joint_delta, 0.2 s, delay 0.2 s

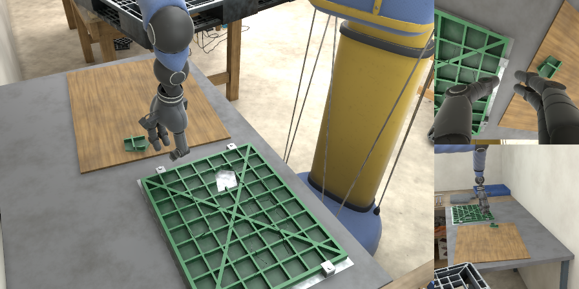R joints 95 26 -122 97 -70 -3 -104, 750 -184 87, -1 -18 -98, -9 -98 18, 28, tips 0 -26 176, 15 25 178, -15 26 178. Torso joints 878. Base. Camera 1216 430 754, -55 -52 -65, -68 73 0

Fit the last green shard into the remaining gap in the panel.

R471587553488493524771491t500506500i500495500m500495500 B500500500
